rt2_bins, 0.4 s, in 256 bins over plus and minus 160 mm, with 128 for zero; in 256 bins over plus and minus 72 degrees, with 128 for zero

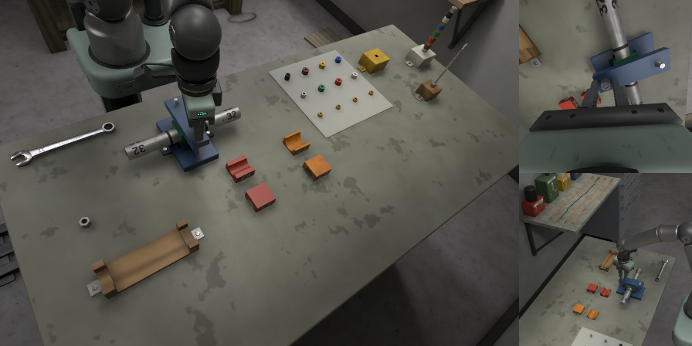R 475 17 106, 1 0 -100, -96 29 -1, 27. Camera 861 -184 631, -37 41 -83, 54 82 17

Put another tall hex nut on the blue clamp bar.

0 135 89 131 128 128 165 194
